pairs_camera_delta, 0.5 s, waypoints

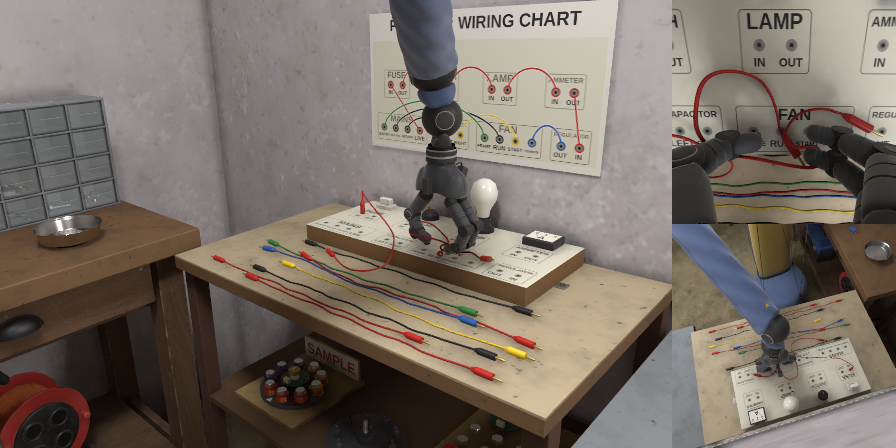R 213 46 1203, 4 95 32, 67 21 -71, 48, tips 0 -36 159, 15 34 160, -15 34 160. Base. Camera 496, -4 -95 -32

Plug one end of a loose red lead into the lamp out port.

position x=-1 y=+9 z=-4 rotation rx=-10.6 ry=-5.4 rz=+1.5 thumb thumb_x=+0 thumb_y=+0 thumb_z=+0 index index_x=+0 index_y=+0 index_z=+0 middle middle_x=+0 middle_y=+0 middle_z=+0 | base forward=+0 left=+0 turn_left=+0.0
